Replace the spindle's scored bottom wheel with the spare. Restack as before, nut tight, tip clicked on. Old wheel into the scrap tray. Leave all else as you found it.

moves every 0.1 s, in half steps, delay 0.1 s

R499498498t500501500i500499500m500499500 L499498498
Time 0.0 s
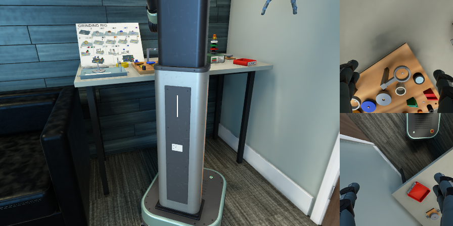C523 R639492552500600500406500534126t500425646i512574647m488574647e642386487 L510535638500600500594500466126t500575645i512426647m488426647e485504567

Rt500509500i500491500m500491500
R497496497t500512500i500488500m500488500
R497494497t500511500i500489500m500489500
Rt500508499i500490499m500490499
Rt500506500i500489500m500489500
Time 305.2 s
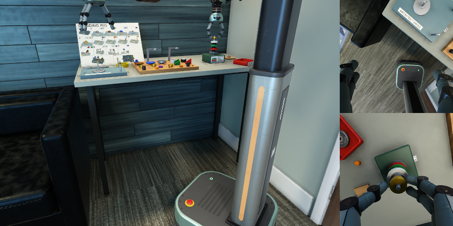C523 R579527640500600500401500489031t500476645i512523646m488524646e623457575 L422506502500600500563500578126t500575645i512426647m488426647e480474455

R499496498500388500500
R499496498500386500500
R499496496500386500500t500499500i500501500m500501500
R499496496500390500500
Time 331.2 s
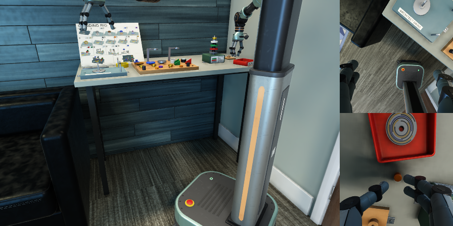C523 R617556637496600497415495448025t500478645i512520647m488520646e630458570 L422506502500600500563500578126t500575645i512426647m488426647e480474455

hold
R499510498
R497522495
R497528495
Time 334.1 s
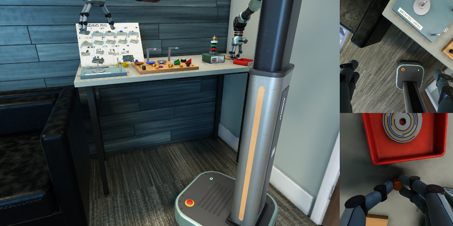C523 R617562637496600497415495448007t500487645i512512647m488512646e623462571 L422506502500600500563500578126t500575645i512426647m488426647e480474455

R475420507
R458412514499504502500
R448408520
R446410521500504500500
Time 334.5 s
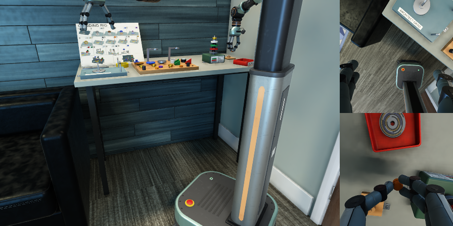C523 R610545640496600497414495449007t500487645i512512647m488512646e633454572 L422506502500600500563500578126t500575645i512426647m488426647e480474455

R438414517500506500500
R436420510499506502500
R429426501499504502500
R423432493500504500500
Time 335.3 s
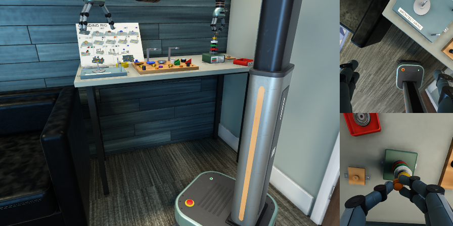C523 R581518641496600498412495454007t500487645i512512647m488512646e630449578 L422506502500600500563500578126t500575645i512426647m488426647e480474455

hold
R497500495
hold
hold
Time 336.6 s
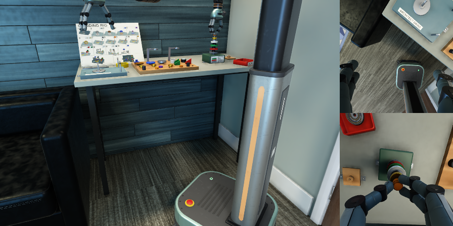C523 R578521641495600497411494454007t500487645i512512647m488512646e627453577 L422506502500600500563500578126t500575645i512426647m488426647e480474455

R501500496
hold
hold
R501500498t500516493i500486494m500488496
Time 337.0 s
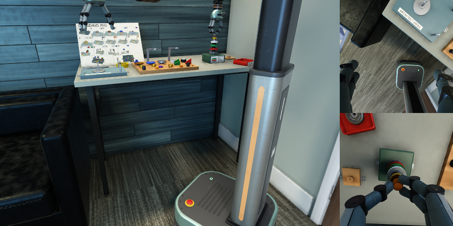C523 R578522640496600498411495454007t500487645i512512647m488512646e627453577 L422506502500600500563500578126t500575645i512426647m488426647e480474455

R501504498t500521490i500483492m500484494
R501506496t500521489i500482491m500484493
R501508496m500483492
R501512496i500483492
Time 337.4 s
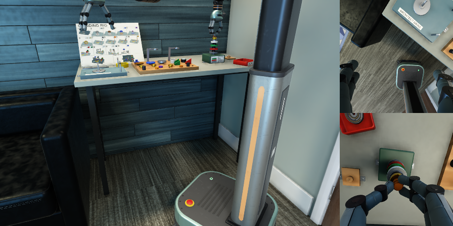C523 R578523641496600498411495454006t500488645i512511646m488511646e626454576 L422506502500600500563500578126t500575645i512426647m488426647e480474455

R501516496m500484493
R501520496
R501522496
R501522496
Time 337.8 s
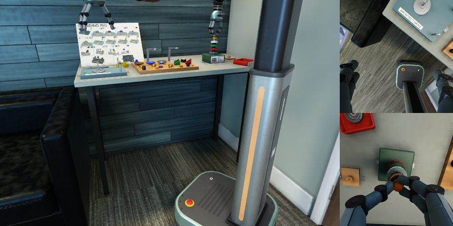C523 R578523641496600499411496454005t500489644i512510645m488511646e625454576 L422506502500600500563500578126t500575645i512426647m488426647e480474455

hold
R501520496
hold
hold
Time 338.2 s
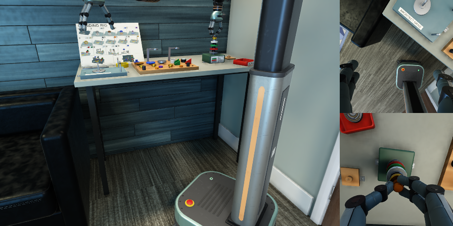C523 R578524641496600499411496454004t500489644i512509645m488510645e625455576 L422506502500600500563500578126t500575645i512426647m488426647e480474455

R503520497
R503524497
R503528497
R501530496
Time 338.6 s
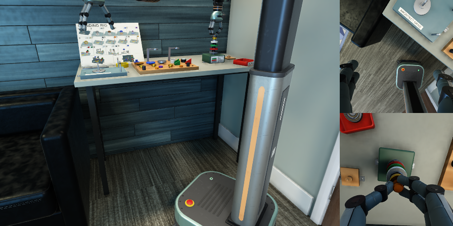C523 R578524641496600499411496454004t500489644i512509645m488510645e625455576 L422506502500600500563500578126t500575645i512426647m488426647e480474455

R501532496
hold
hold
R503522497t500517492i500487495m500487495
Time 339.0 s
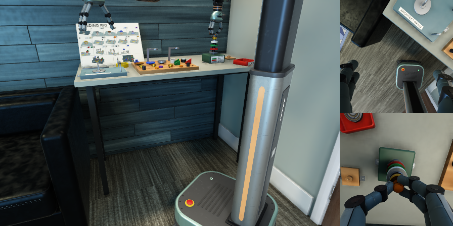C523 R578524641496600500411496454004t500489643i512509645m488510645e624456576 L422506501500600500563500578126t500575645i512426647m488426647e480474455

R503512497t500515494i500489496m500489496
R503504497t500513495i500491497m500490497
R503498497t500510497i500493498m500493498
R501498496t500504498i500497499m500497499
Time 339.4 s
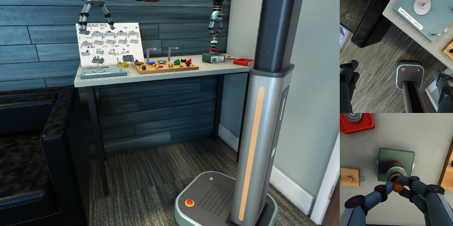C523 R578524641496600499411496454005t500488644i512510645m488510645e625455576 L422506502500600500563500578126t500575645i512426647m488426647e480474455

Rt500500499i500500499m500500499
R501500496t500498499i500502499m500501499
Rm500502499
Rm500501500
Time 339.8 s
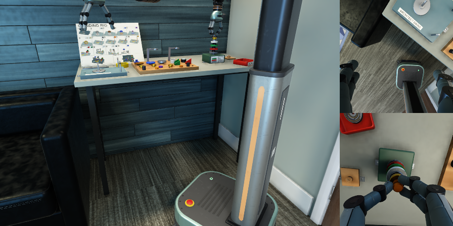C523 R578524641496600498411495454008t500486644i512511645m488512645e626454576 L422506502500600500563500578126t500575645i512426647m488426647e480474455

Ri500501500
hold
hold
R501482496t500498500i500502500m500502500
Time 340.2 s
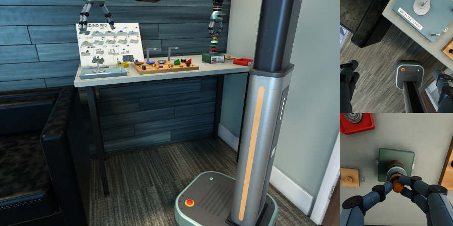C523 R578524641496600498411495454010t500485644i512513645m488513645e626454576 L422506502500600500563500578126t500575645i512426647m488426647e480474455

R501468496
R495468494t500499500
R486476490t500499501i500503501m500502501
R477486485t500498501i500503501m500503501
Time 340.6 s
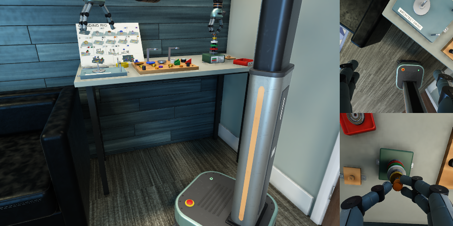C523 R578520640496600498411495454014t500484644i512514645m488515645e627452577 L422506502500600500563500578126t500575645i512426647m488426647e480474455

R474494484t500497501i500503501
R481500488499500502500i500502501
R493502494t500498501i500502501
R501504496m500501501
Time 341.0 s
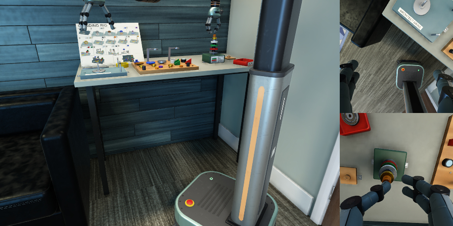C523 R573518638495600498411495454019t500482645i512517646m488517646e626454577 L422506502500600500563500578126t500575645i512426647m488426647e480474455

R503508497
R503510497
R501514496
R499518496t500497501
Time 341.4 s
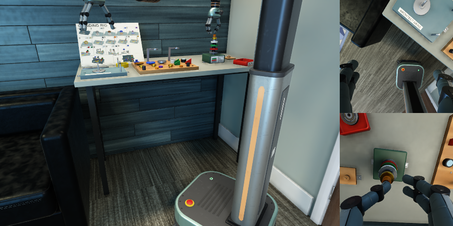C523 R574519638495600498411495454019t500482645i512518647m488519647e625454577 L422506502500600500563500578126t500575645i512426647m488426647e480474455

R499522496
R499526496t500496502
R499528496
R499528496t500495504
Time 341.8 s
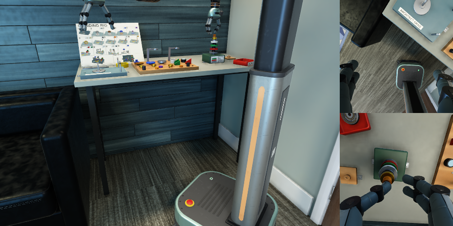C523 R574519638496600499411496454018t500483643i512518647m488519647e624455576 L422506502500600500563500578126t500575645i512426647m488426647e480474455

Rt500495504
Rt500494504
R499528496t500493504
R499524496
R499506496t500492504
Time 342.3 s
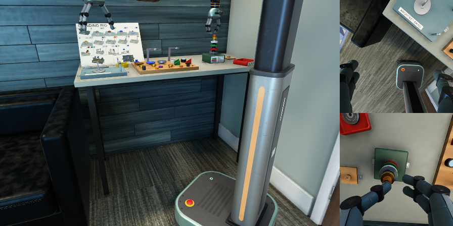C523 R574520638497600500411497454019t500483644i512518647m488519647e624456576 L422506501500600500563500578126t500575645i512426647m488426647e480474455

R505490497
R523488507t500494503
R537494515t500501501i500499500m500499500
R531506507t500505498m500498500
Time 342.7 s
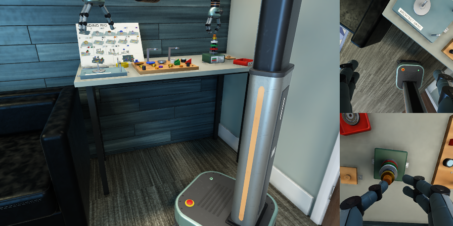C523 R575518639496600498411495454026t500476648i512518647m488519647e626453577 L421506503500600500563500578126t500575645i512426647m488426647e480474455

R515518498500500500500t500506498
R501518496t500504498i500499500
R499514498
R499510498
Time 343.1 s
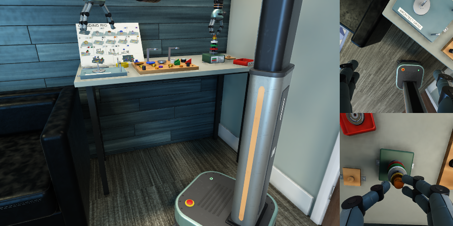C523 R579522640495600498411495454019t500481646i512517647m488517647e626453577 L422506502500600500563500578126t500575645i512426647m488426647e480474455

R501510498
hold
hold
Rt500504500i500496500m500495500
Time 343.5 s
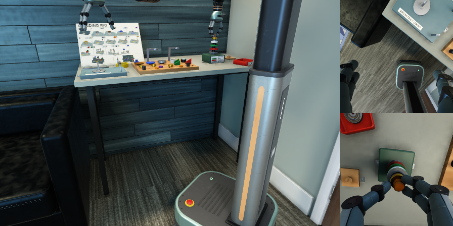C523 R579524641495600498411495455018t500482646i512517647m488517647e626454576 L422506502500600500563500578126t500575645i512426647m488426647e480474455

R501498496t500505500i500495500m500494500
Rt500505500i500495500m500494500
Rt500505500i500499500m500500499
Rt500505500i500501500
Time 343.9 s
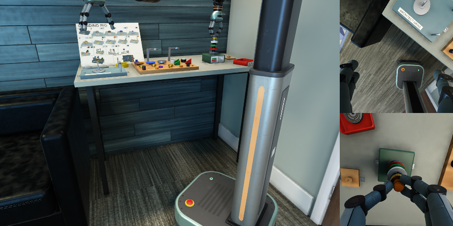C523 R579524641495600498411495454010t500486646i512514647m488513647e626454576 L422506502500600500563500578126t500575645i512426647m488426647e480474455

Rt500504498i500496498m500495498
Rt500509495i500490496m500488496
Rt500514492i500484494m500483494
Rt500514493
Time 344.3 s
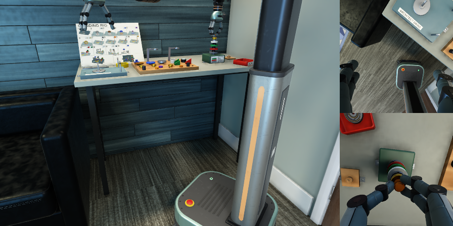C523 R579524641495600498411495454007t500489645i512514646m488513647e626454576 L422506502500600500563500578126t500575645i512426647m488426647e480474455

hold
Rt500515493m500487495
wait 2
R501494496
R501492496
hold
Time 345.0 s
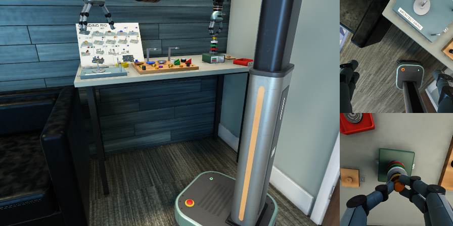C523 R579524641495600498411495455005t500489645i512512646m488511646e626454576 L422506502500600500563500578126t500575645i512426647m488426647e480474455

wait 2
Rt500513494i500488495m500488495
R501496496t500509496i500491497m500491497
Rt500503499i500497499m500497499
Rt500499500i500501500m500501500
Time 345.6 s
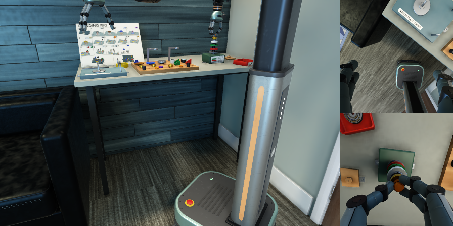C523 R579524641495600498411495455006t500489645i512513647m488511647e626454576 L422506502500600500563500578126t500575645i512426647m488426647e480474455

Rt500498500i500502500m500502500
Rt500497500i500503500m500503500
Rt500496500i500504500m500504500
Rt500493500i500507500m500507500
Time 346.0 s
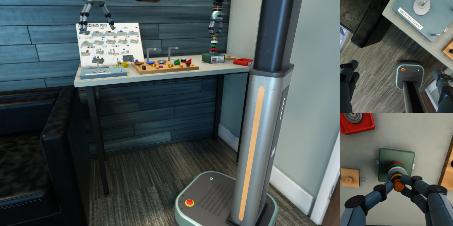C523 R579524641495600498411495454012t500486645i512516647m488514647e626454576 L422506502500600500563500578126t500575645i512426647m488426647e480474455

Ri500505500m500507499
Rt500496500i500502500m500504500
Rm500501500
Rt500499500
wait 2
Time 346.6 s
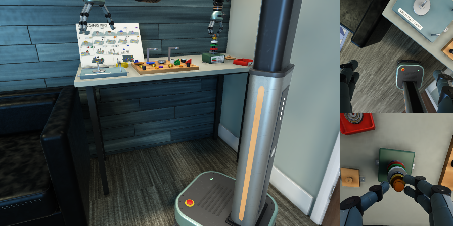C523 R579524641495600498411495454024t500479645i512520647m488521647e626454576 L422506502500600500563500578126t500575645i512426647m488426647e480474455

R501484498
R499468496t500496500i500504500m500504500
R494454484t500487500i500512500m500512500
R486446471501500498500t500487500i500513500m500512500
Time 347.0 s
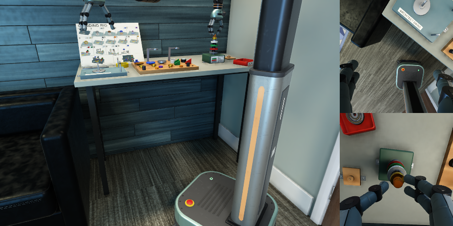C523 R578520640495600498411495455028t500477645i512522647m488522647e627453577 L422506502500600500563500578126t500575645i512426647m488426647e480474455

R474446455504500495500t500491500
R467452444504500495500
R469464449501500496500
R480474463501500496500
